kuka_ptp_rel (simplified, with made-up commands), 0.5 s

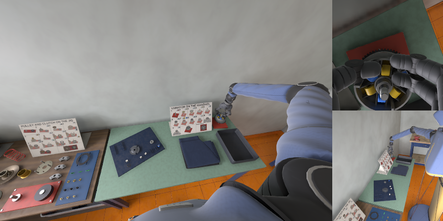R joints 77 65 -108 63 -54 0 -142, 754 -833 889, 12 -12 -98, -59 -80 3, 13, tips 0 -21 159, 15 13 158, -15 17 161. Torso joints 914. Base. Camera 136 -35 1734, 69 -21 -69, -29 -96 -1

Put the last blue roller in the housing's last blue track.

PTP_REL {A1 3.30, A2 1.18, A3 -1.41, A4 2.14, A5 -1.81, A6 -0.21, A7 0.57}
GRIP(13.8)
SET_index({index_x 0.0, index_y 2.8, index_z 1.1})
